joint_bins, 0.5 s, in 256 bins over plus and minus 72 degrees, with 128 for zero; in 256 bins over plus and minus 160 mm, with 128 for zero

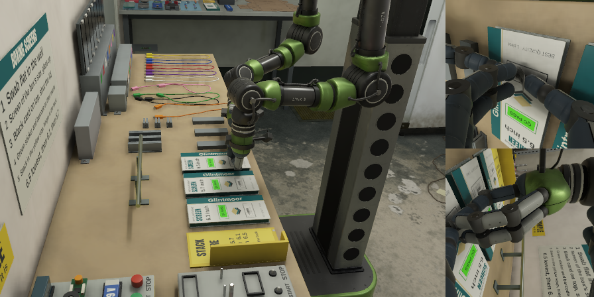R joints -36 -12 96 37 -53 -56, 369 165 900, 22 97 -7, 2 7 100, 126, tips 0 -74 146, 12 75 146, -12 74 147. L joints 9 -14 110 -4 -94 -100, 370 192 837, 0 -59 -81, 2 81 -59, 7, tips 0 12 145, 12 -12 147, -12 -12 147. Torso joints 692. Base. Camera 590 1213 1463, -15 -85 -50, -99 15 5

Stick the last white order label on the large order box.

128 128 128 128 128 128 255 128 127 127 128 128 128 128 128 128 128 128 130 128 126 128 21 128 128 128 128 128 128 128 128 128 128 128 128 128
